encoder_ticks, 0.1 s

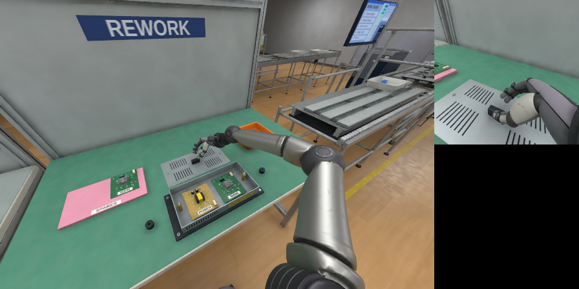R joints 112 60 57 86 -45 -31 12, 597 -189 854, -1 65 -76, 100 2 0, 26, tips 12 20 105, 20 59 106, 5 59 105, -9 34 55. Torso joints 622. Base. Camera 126 -42 1306, 68 -36 -63, -47 -88 0
3322,2730,2693,3021,1538,1697,2190,26,12,20,105,20,59,106,5,59,105,-9,34,55,622,0,0,2048

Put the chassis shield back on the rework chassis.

3280,2723,2703,3026,1530,1729,2183,26,12,20,105,20,59,106,5,59,105,-9,34,55,623,0,0,2048
